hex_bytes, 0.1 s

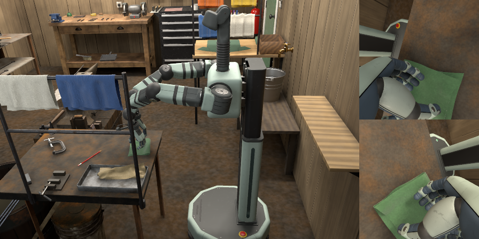R -295 944 1565, -43 87 -22, 88 47 12, 44, tips 12 11 105, 18 68 105, 3 68 105, -11 68 102. L -294 944 1473, -39 86 32, -81 -48 33, 44, tips 12 -11 104, 18 -68 105, 3 -68 105, -11 -68 102. Base. Camera 1724, -2 47 88, 100 4 0

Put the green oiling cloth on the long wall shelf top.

7F88127E97EB8137F563A7FE7DE80080080E80080080E80080080E8007EE7F87EB80180B82563980080E8008017DD8007FF7DC8008007F2800800800800
